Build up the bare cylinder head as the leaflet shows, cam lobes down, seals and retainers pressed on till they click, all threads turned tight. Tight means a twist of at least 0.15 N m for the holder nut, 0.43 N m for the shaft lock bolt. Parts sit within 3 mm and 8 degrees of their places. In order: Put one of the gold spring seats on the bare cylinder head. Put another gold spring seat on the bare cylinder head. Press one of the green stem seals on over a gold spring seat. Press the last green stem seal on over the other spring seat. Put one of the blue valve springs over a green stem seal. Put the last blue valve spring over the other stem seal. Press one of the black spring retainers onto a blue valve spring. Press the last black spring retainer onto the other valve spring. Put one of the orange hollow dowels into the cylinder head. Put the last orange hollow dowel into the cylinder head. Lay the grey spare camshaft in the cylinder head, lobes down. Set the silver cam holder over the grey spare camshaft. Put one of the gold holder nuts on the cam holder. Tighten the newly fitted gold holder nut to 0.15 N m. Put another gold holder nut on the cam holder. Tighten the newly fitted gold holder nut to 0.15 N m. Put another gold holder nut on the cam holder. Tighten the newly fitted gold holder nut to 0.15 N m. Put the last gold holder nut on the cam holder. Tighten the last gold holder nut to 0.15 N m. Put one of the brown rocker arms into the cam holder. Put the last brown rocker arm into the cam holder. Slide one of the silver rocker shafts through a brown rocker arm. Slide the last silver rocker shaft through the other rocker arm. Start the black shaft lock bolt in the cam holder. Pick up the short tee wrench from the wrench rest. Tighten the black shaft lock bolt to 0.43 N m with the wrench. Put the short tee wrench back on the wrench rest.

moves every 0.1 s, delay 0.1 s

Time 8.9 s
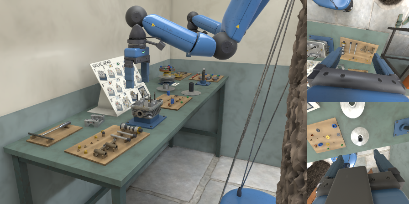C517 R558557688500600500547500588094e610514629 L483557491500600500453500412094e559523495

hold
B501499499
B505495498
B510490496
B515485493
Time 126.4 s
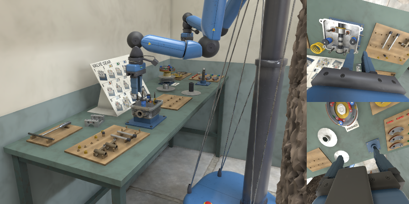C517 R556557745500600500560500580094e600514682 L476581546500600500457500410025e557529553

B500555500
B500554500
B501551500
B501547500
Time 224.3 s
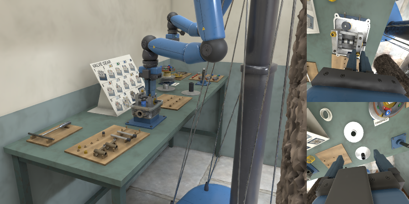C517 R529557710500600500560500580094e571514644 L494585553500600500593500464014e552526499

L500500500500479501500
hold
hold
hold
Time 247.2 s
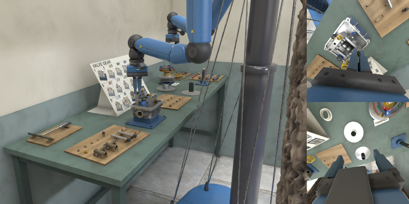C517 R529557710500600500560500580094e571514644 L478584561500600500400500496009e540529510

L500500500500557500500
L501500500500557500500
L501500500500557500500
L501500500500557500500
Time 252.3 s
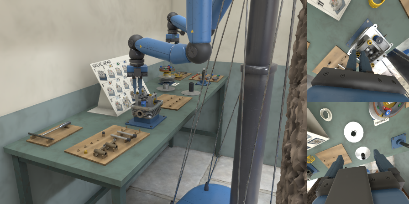C517 R529557710500600500560500580094e571514644 L478584561500600500600500510014e540529510

hold
hold
L500499500500513500500
L500500500500536500500
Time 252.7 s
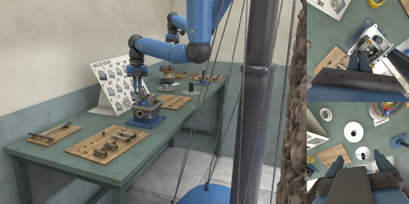C517 R529557710500600500560500580094e571514644 L478584561500600500600500510009e540529510

L500500500500551500500
L500500500500556500500
L501499500500557500500
L501500500500556500500
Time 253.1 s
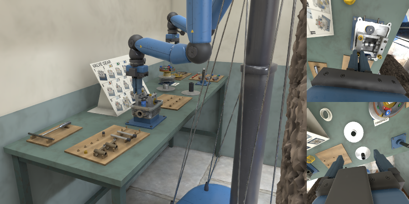C517 R529557710500600500560500580094e571514644 L478584561500600500583500444009e540529510

L501500500500557499500
L501500500500557500500
L501500500500557500500
L501499500500557500500
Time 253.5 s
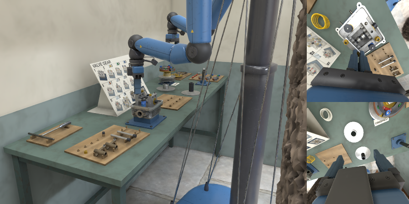C517 R529557710500600500560500580094e571514644 L478584561500600500511500401009e540529510

L501499500500557500500
L501500500500556500500
L501500500500556500500
L501500500499557500500
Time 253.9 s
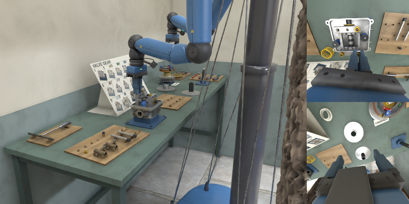C517 R529557710500600500560500580094e571514644 L478584561500600501431500428009e540529510

L501500500499557500500
L501500500500557500500
L500500499500557500500
L500500499500557500500
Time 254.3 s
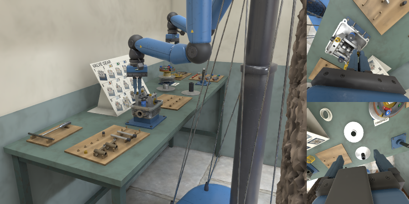C517 R529557710500600500560500580094e571514644 L478584561500600500400500506009e540529510

L500500500500557500500
L500500500500557500500
L500500500500557500500
L500500500500557500500
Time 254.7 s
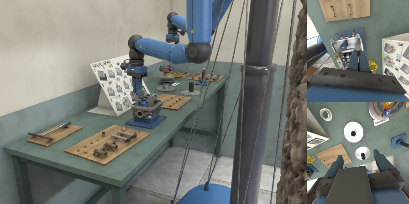C517 R529557710500600500560500580094e571514644 L478584561500600500441500581009e540529510

L500500500500556500500
L500500500500556500500
L500499500500544500500
L500499500500521500500
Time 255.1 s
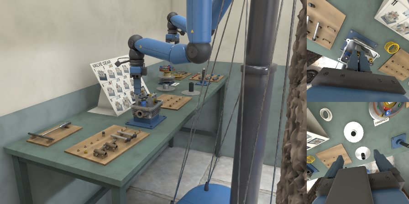C517 R529557710500600500560500580094e571514644 L478585561500600500523500597009e540529510

hold
hold
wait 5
L500499500500500500510
L500499500500500500505
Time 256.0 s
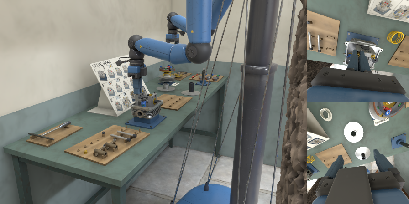C517 R529557710500600500560500580094e571514644 L478585561500600500541500591009e540529510

hold
hold
L501499500500487500500
L501500500500464500500
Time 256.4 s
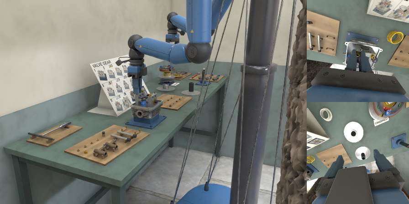C517 R529557710500600500560500580094e571514644 L478584561500600500538500592014e540529510

L500500499500449500500
L500500499500444500500
L500500500500443500500
L500500500500443500500
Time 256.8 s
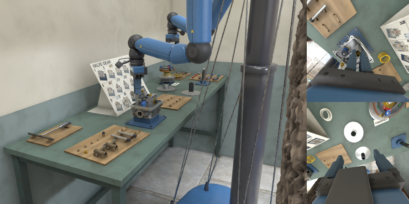C517 R529557710500600500560500580094e571514644 L478584560500600500463500593014e540529510

L500499500500443500500
L500499500500443500500
L500500500500443500500
L501500500500443500500
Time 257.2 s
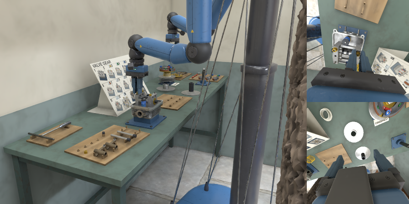C517 R529557710500600500560500580094e571514644 L478584561500600500405500531014e540529510

L501500500500443500500
L500500500500443500500
L500500500500444500500
L500499500500444500500
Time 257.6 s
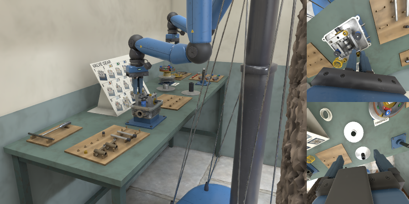C517 R529557710500600500560500580094e571514644 L478584561500600500415500447014e540529510

L500499500500443500500
L500500500500443500500
L500500500500443500500
L500500500501443500500
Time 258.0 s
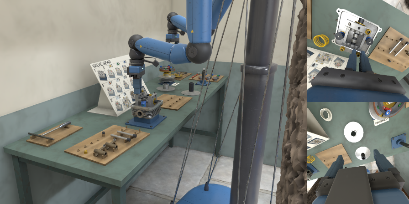C517 R529557710500600500560500580094e571514644 L478584561500600500485500401014e540529510

L500500499501444500500
L500500499500443500500
L500499500500443500500
L500499500500443500500
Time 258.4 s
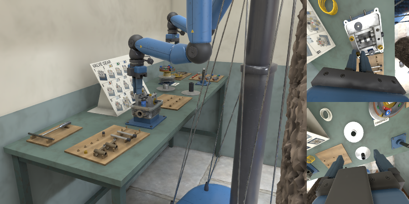C517 R529557710500600500560500580094e571514644 L478584560500600500567500425014e540529510

L500500500500443500500
L500500500500444500500
L500500500500457500500
L500500500500479500500
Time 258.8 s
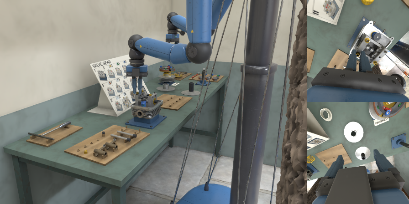C517 R529557710500600500560500580094e571514644 L478584561500600500600500500014e540529510

hold
hold
hold
hold
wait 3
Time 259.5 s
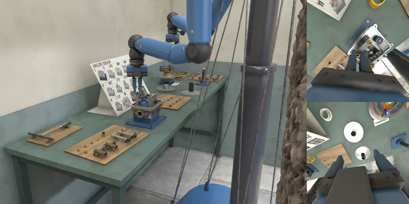C517 R529557710500600500560500580094e571514644 L478584561500600500599500510014e540529510

L501500500500500500486
hold
hold
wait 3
L501500499500513500500
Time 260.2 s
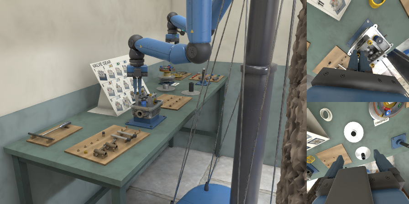C517 R529557710500600500560500580094e571514644 L478584561500600500599500510009e540529510

L501500499500536500500
L501500500500551500500
L501500500500556499500
L501500500500557499500
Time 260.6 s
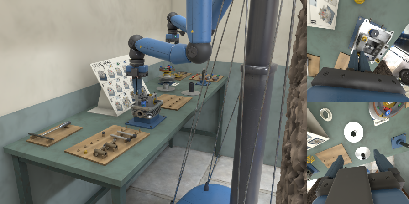C517 R529557710500600500560500580094e571514644 L478584561500600500593500464009e540529510

L501500500500558500500
L501500500500557500500
L501500500500557500500
L501500500500557500500
